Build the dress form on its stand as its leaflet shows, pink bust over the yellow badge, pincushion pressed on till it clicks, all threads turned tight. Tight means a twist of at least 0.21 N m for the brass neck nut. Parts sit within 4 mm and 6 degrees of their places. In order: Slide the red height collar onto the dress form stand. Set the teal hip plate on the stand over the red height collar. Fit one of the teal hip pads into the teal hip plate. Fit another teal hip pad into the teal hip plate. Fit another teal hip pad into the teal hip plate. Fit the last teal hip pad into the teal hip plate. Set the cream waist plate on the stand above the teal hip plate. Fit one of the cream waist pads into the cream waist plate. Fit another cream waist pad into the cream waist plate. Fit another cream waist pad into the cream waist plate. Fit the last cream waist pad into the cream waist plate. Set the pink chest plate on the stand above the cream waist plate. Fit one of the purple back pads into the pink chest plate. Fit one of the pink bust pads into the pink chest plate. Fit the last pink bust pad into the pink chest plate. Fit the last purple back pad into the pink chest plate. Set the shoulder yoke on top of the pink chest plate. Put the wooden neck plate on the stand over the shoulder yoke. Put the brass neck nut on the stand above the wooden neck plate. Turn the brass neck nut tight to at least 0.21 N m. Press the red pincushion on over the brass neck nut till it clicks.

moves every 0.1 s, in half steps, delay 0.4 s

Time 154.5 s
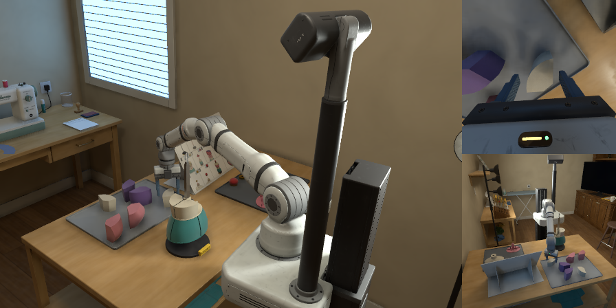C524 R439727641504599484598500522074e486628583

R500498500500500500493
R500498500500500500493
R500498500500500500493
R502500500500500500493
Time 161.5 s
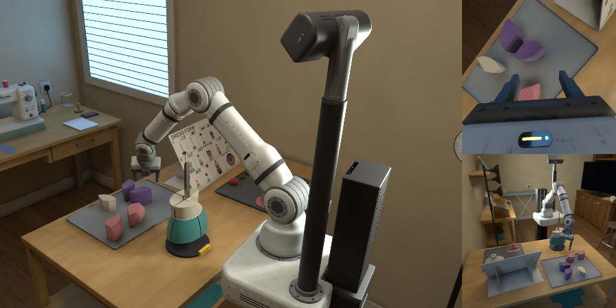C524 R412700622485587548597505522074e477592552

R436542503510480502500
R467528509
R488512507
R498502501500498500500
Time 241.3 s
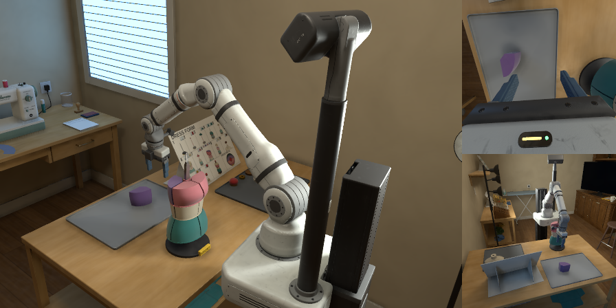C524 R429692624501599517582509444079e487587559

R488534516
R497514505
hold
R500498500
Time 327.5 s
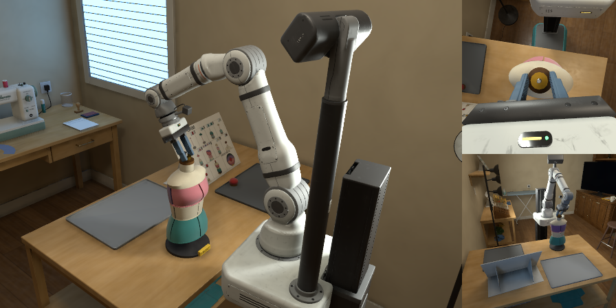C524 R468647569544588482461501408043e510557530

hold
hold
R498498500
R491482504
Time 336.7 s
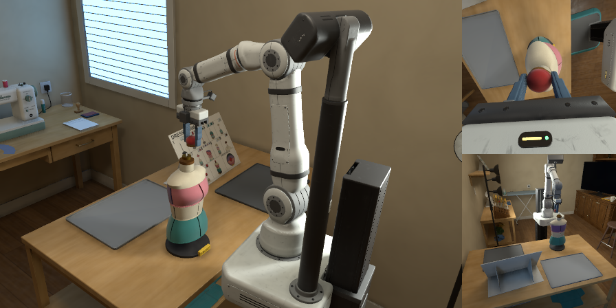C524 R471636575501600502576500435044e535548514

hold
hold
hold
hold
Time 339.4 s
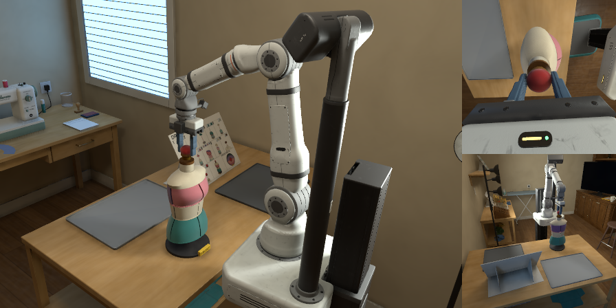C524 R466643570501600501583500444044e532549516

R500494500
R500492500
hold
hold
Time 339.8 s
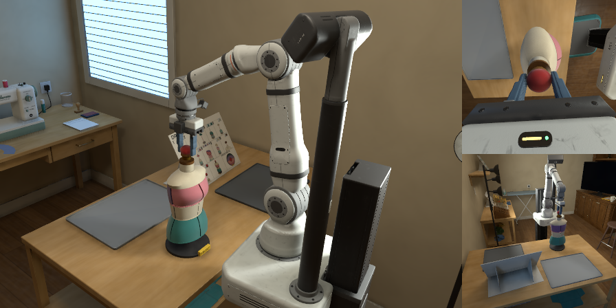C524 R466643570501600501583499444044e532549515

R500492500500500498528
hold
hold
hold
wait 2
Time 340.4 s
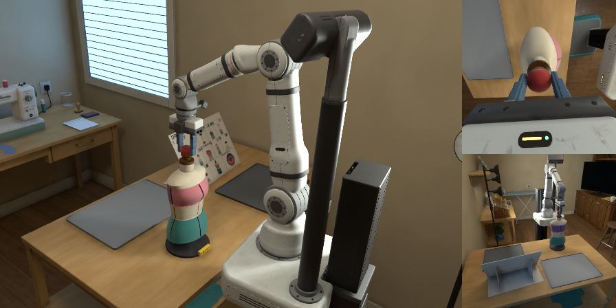C524 R466643570502600501583499444044e532549515

hold
hold
hold
hold
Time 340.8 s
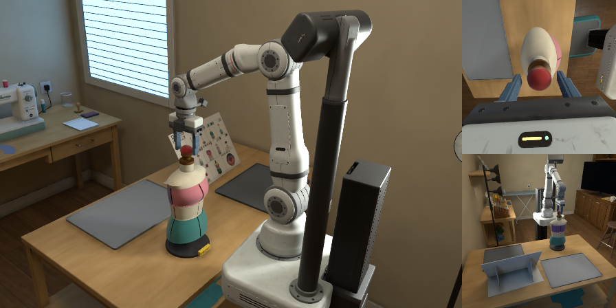C524 R466642570502600502583499444071e532549515

R500490500
R500470500
R510452492
R525442479
R549446460
R574458440
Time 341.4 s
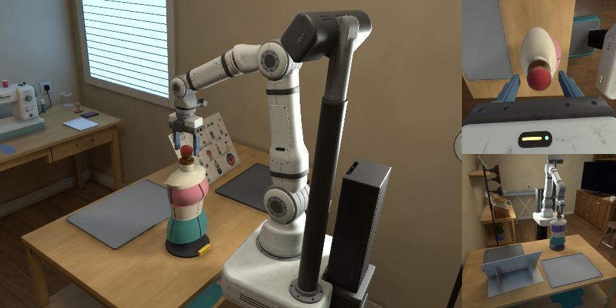C524 R466642570502600501583499444072e532549515

R587468428
R587474428
R571480443
R551486459
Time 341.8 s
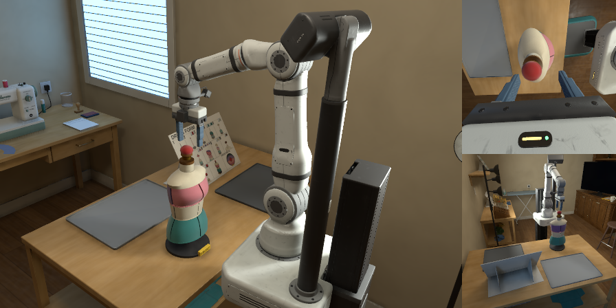C524 R471631566502600502583499444072e540548509

R530492476
hold
hold
hold
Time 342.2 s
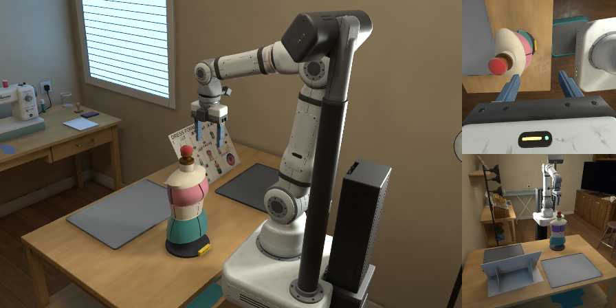C524 R488626552502600502583500444072e558549495

hold
R500498500
hold
hold
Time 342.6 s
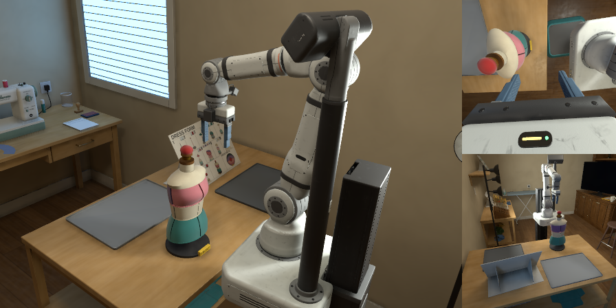C524 R492625549502600502583499444072e562550492

hold
hold
hold
hold
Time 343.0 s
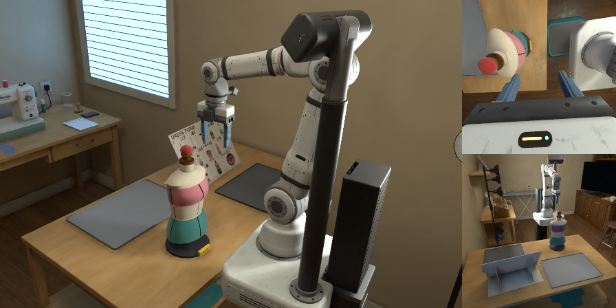C524 R492625549502600502583499444072e562550492

hold
hold
hold
hold
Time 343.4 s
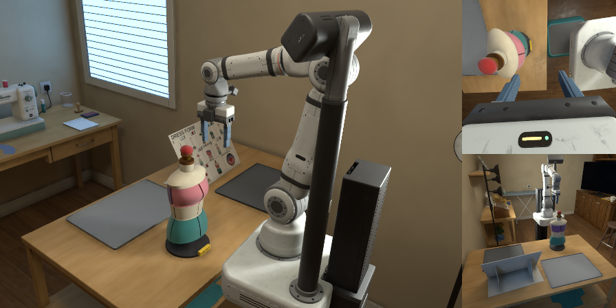C524 R492625549502600501583499444072e562550492

hold
hold
hold
hold
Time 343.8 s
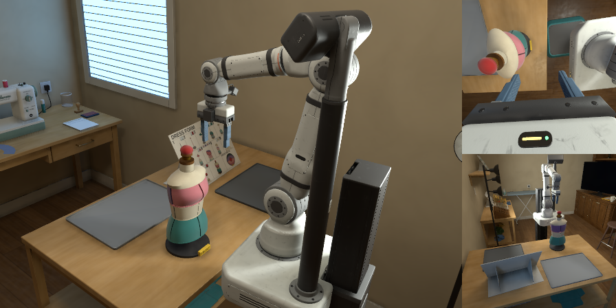C524 R492625549502600501583499444072e562550492

done
